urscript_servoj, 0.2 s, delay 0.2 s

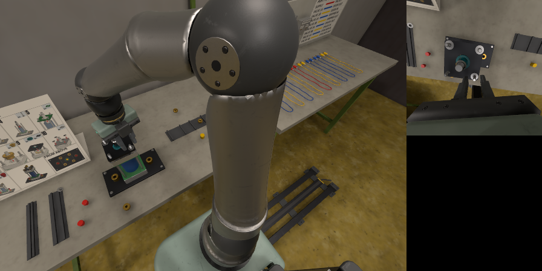R joints 29 9 53 117 -8 58 13, 414 136 214, 0 0 -100, 27 -96 0, 27. Torso joints 533. Base. Camera -3 110 678, 53 -33 -78, -53 -85 0
servoj([0.5086, 0.1518, 0.9289, 2.0386, -0.1421, 1.0152, 0.2200])
rq_move(192)
set_torso([0.533])
set_base([0.000, 0.000, 0.0000])

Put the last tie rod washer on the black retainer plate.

servoj([0.3725, 0.2309, 0.9055, 1.7977, -0.1563, 1.2646, 0.5558])
set_base([0.000, 0.000, -0.0002])
